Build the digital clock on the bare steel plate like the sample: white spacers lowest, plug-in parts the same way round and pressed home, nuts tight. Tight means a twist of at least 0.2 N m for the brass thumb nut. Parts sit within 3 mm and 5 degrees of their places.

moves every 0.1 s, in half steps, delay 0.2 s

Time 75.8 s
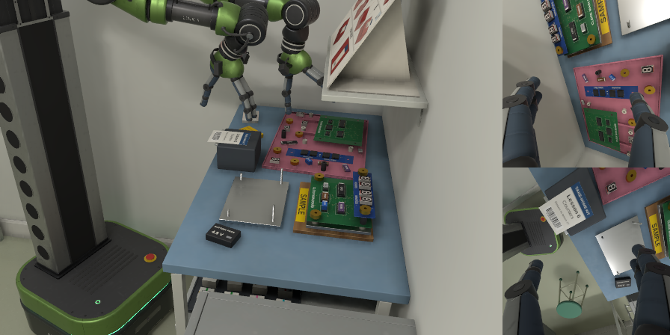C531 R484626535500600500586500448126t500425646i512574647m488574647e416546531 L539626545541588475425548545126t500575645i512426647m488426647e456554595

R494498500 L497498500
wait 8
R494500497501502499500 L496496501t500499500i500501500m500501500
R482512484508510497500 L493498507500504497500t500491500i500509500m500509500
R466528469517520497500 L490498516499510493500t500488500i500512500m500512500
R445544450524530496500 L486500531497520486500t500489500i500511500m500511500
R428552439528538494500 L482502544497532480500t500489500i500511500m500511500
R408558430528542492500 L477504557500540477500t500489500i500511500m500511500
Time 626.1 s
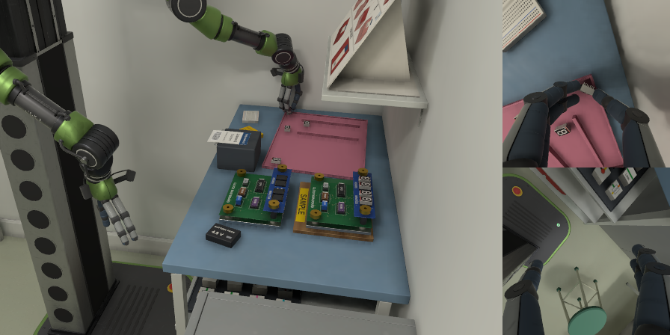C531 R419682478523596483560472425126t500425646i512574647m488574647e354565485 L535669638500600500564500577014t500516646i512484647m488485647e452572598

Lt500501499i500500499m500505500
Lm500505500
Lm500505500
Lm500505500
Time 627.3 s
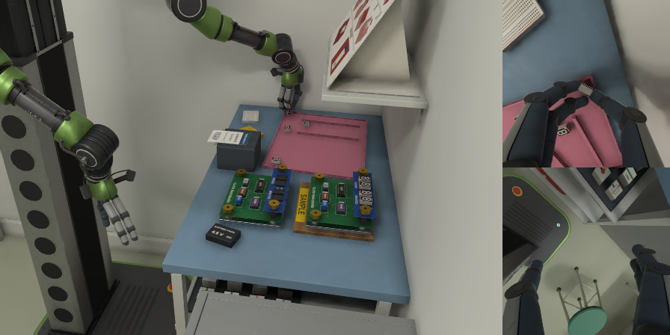C531 R419682478523596483560472425126t500425646i512574647m488574647e354565485 L535669638500600500564500577005t500513644i512483647m488498644e452572598

L499492499
L499488493499494499500
L499486487494488497500
L499486482483484491500
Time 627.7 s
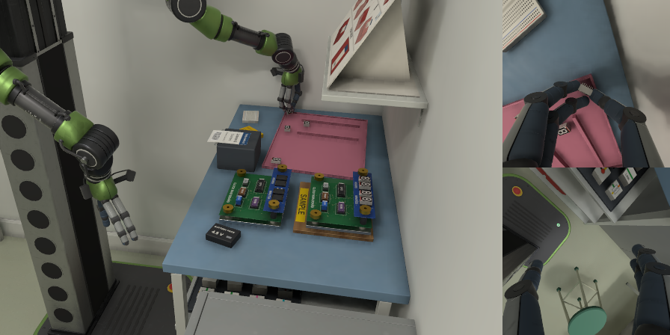C531 R419682478523596483560472425126t500425646i512574647m488574647e354565485 L535668638500600500564500577005t500513644i512483647m488498644e452572598

L499490476475484486500
L497494472469486483500
L497498466466486480500
L497498463465486479500
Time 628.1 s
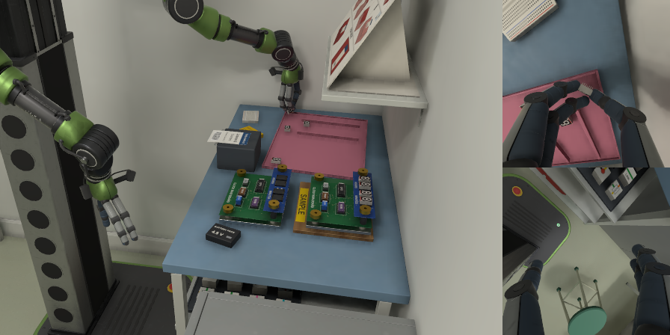C531 R419682478523596483560472425126t500425646i512574647m488574647e354565485 L535667634505599490557505582005t500513644i512483647m488498644e448574597

L499500462466486477500
L496504462466486477500
L497504463468486476500
L494508466468486476500
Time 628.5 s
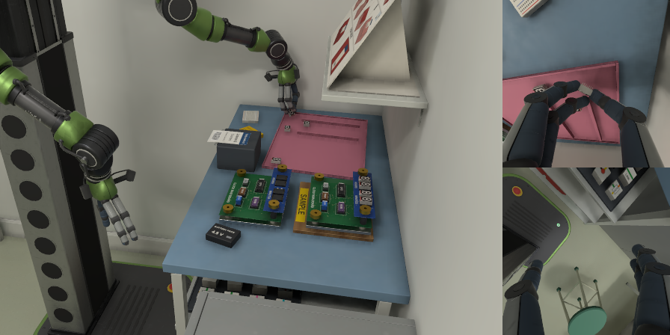C531 R419682478523596483560472425126t500425646i512574647m488574647e354565485 L535667628519594472551515584005t500513644i512483647m488498644e443575597

L497508472470488476500i500510496
L496510479472488477500
L496510487475488477500
L494510494480490483500
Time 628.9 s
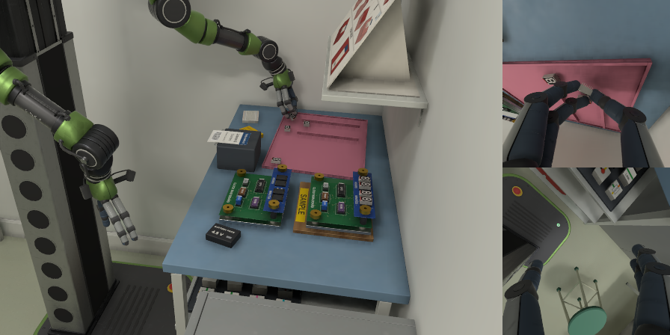C531 R419682478523596483560472425126t500425646i512574647m488574647e354565485 L535668621536582456547525585005t500513645i512483646m488498644e440576597

L496510499487494487500
hold
L500502500
hold
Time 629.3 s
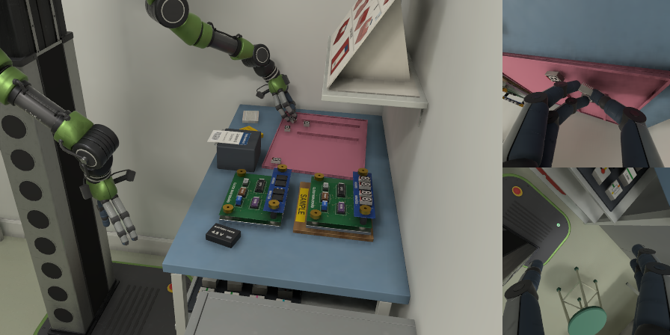C531 R419682478523596483560472425126t500425646i512574647m488574647e354565485 L535670621544575451546529584005t500513645i512484646m488498644e439576598

hold
hold
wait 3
L499502499
L499504499499498501500
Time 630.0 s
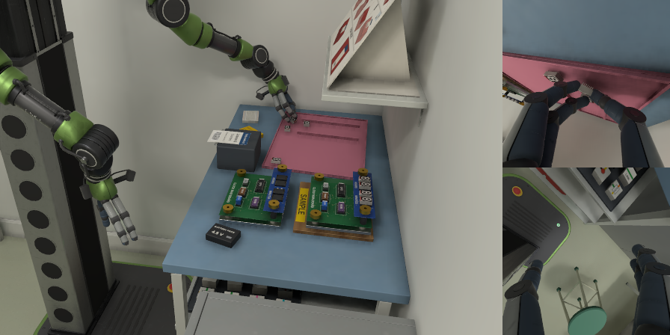C531 R419682478523596483560472425126t500425646i512574647m488574647e354565485 L535670621545574450546529584005t500513645i512484646m488498644e439576598

L499504499
L497504500
hold
hold
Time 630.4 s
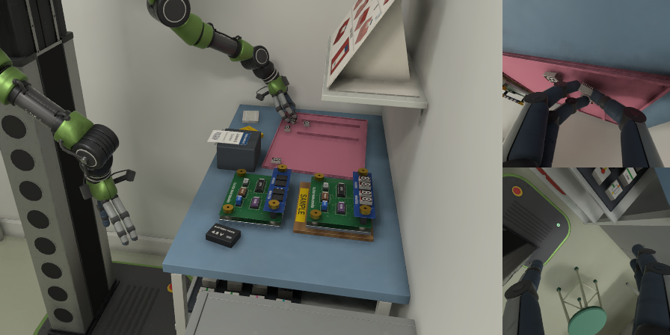C531 R419682478523596483560472425126t500425646i512574647m488574647e354565485 L535671621545574450545530584005t500513645i512484646m488498644e440576598

hold
L499500499500502500500t500497499i500508498
L499498499501502499500t500499500i500503499
Lt500501500i500499500m500499500
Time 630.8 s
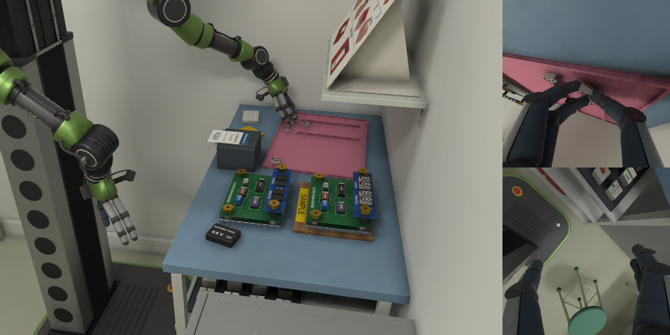C531 R419682478523596483560472425126t500425646i512574647m488574647e354565485 L535671621544574450545530584005t500513645i512484646m488499644e440576598

Lt500502500i500498500m500497500
Lt500503500i500497500m500496501
L499496499t500504500i500496500m500495501
L499490499t500504500m500488502
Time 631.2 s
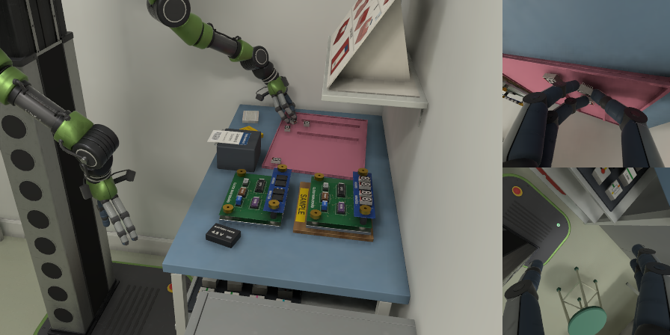C531 R419682478523596483560472425126t500425646i512574647m488574647e354565485 L535671621544574450546529584009t500515645i512481647m488496644e440576598

L499482499503500503500i500499500m500488502
L500482497513502510500i500502500m500490501
L500484497524506518500m500494501
L500486494531506526500
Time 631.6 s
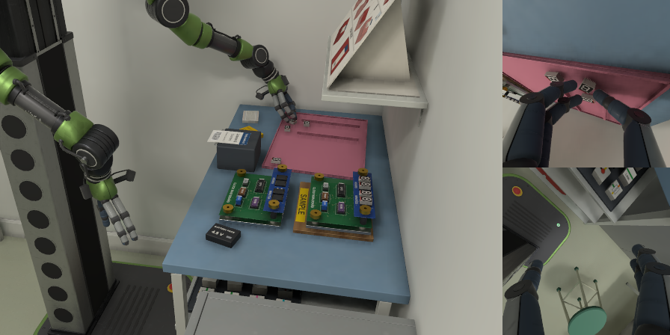C531 R419682478523596483560472425126t500425646i512574647m488574647e354565485 L535669621543576452545528585020t500519645i512479647m488485646e438576597

L500488494534506528500t500501500
L500488494537506528500m500499500
L500488497537506528500
L500488497537506528500
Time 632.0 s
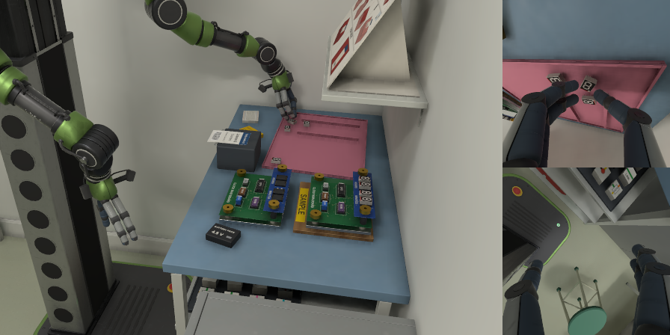C531 R419682478523596483560472425126t500425646i512574647m488574647e354565485 L535667620528590466545519587022t500520645i512481647m488482647e439577594

L500490497537506528500
L501490496535506527500
L501490496534506526500
L501492496528504523500
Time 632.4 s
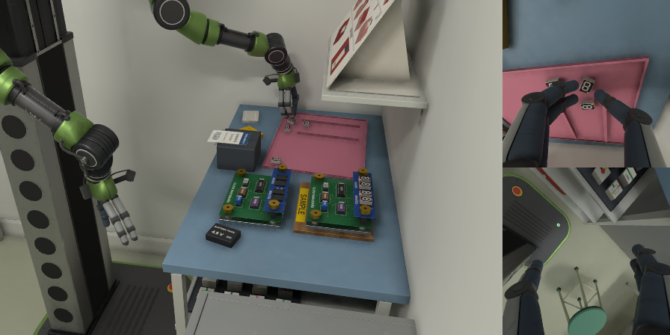C531 R419682478523596483560472425126t500425646i512574647m488574647e354565485 L534666620510599488546506588022t500520645i512481647m488481647e443576592

L500492497523504517500
hold
L499496499
L499498499501500501500
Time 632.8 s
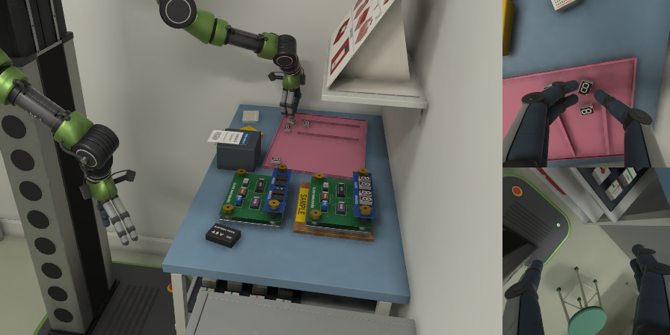C531 R419682478523596483560472425126t500425646i512574647m488574647e354565485 L534665620501600500548500588022t500520645i512481647m488481647e448574591

hold
hold
hold
hold
hold
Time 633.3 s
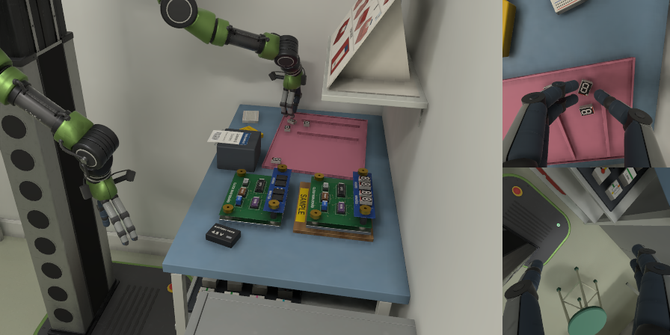C531 R419682478523596483560472425126t500425646i512574647m488574647e354565485 L534665620500600500548500588022t500520645i512481647m488481647e448574591

Lt500503501i500498501m500497501
Lt500516505i500484504m500484504
Lt500535505i500465504m500465504
Lt500546500i500453500m500457501
Lt500539496i500461496m500461496
Lt500523495i500477495m500475495
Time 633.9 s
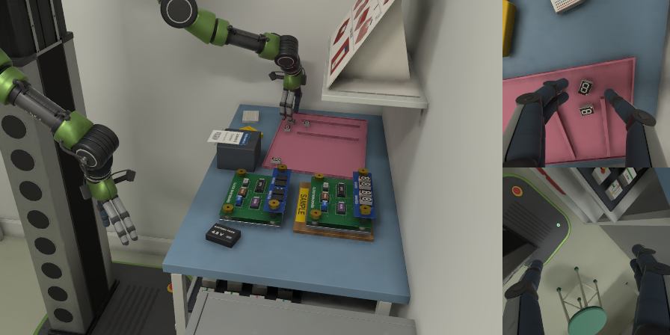C531 R419682478523596483560472425126t500425646i512574647m488574647e354565485 L534665620500600500548500588100t500560650i512441651m488444651e448574591

hold
hold
hold
L494498492500482500500t500492500i500508500m500508500
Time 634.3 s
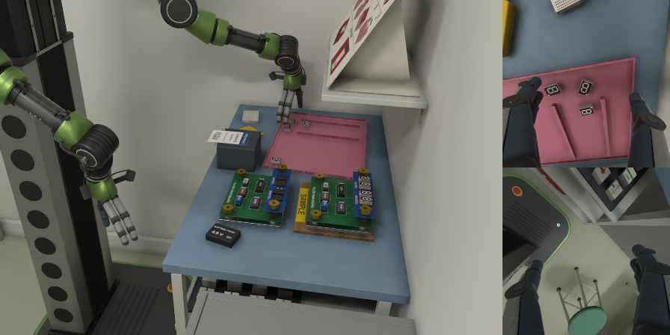C531 R419682478523596483560472425126t500425646i512574647m488574647e354565485 L534665620500600500548500588126t500575646i512427647m488426647e448574591

L492496480500460500500t500488500i500511500m500512500
L487494465500428500500i500511499m500511499
L483492455500406500500t500490499i500510499m500510499
L480492446500392500500t500490499i500510499m500511499
L479490445501386501500t500489500i500512500m500512500
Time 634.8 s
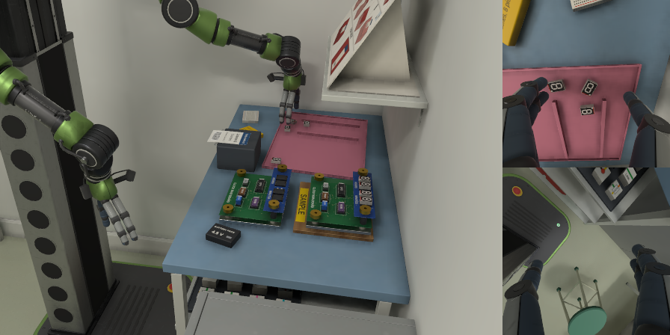C531 R419682478523596483560472425126t500425646i512574647m488574647e354565485 L533665616500600499523500597107t500563646i512439647m488439647e451573589

L479490445500384503500t500488500i500512500m500513500
L479490445499384501500t500488497i500513495m500513494
L479490445499384501500t500489493i500512491m500513490
L478490443497384500500t500487486i500514485m500513485
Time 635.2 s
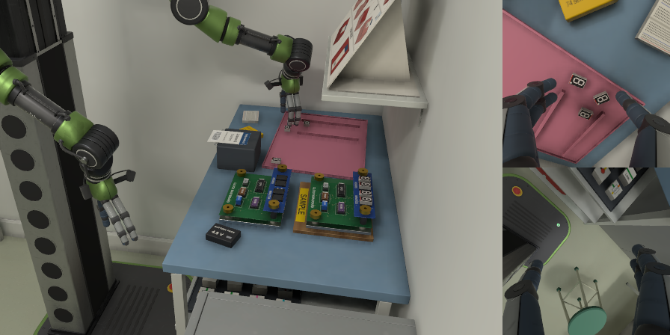C531 R419682478523596483560472425126t500425646i512574647m488574647e354565485 L530663607501600500458500591079t500549646i512453646m488453646e460570587

L478488443497384500500t500488487i500511489m500511490
L478490443497384500500t500489491i500510493m500510494
L483486443496384499500t500489496i500510498m500510498
L487484442494384497500t500491498i500512499m500511499
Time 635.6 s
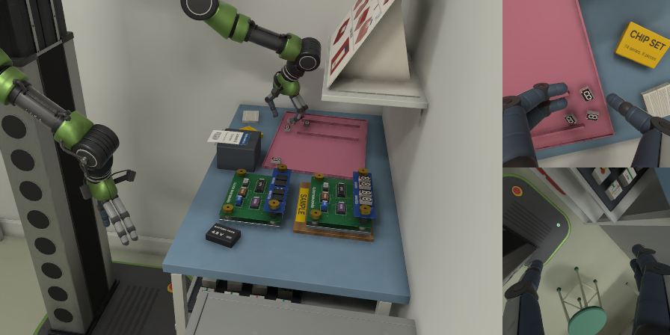C531 R419682478523596483560472425126t500425646i512574647m488574647e354565485 L527662597502600500411501545046t500533632i512470632m488470632e464568587

L496478439494384497500i500505500m500505500
L502474434493384499500t500495500i500505500m500505500
L506478421493384501500t500495500
L503490407494386503500t500499500i500501500m500501500
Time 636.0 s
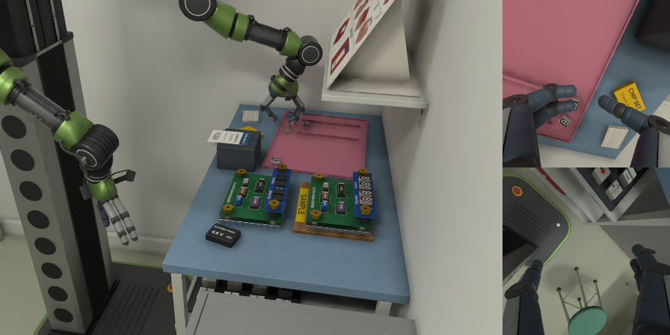C531 R419682478523596483560472425126t500425646i512574647m488574647e354565485 L525659587503600501402503479026t500523629i512480631m488480631e461569588

L489516390496390504500t500498499i500503499m500502499
L475540378497398503500t500498500i500501500m500501500
L464554381497408503500t500498499i500502499
L463554392497422500500t500496499i500502499m500503499
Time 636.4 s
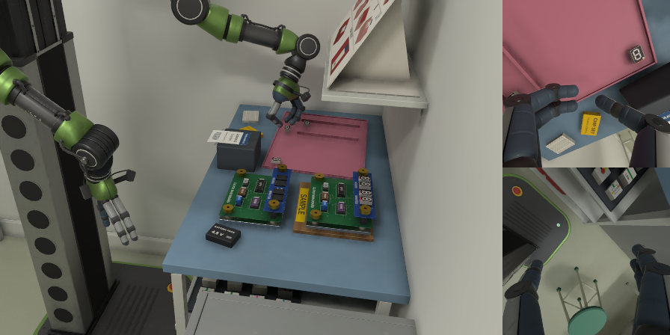C531 R419682478523596483560472425126t500425646i512574647m488574647e354565485 L525659572501600501435501424020t500520629i512483630m488482630e454572585

L470544416499438499500t500500501i500499500m500500501
L478532438499454499500m500499500
L487518465i500499501
L494508483497488497500m500499500
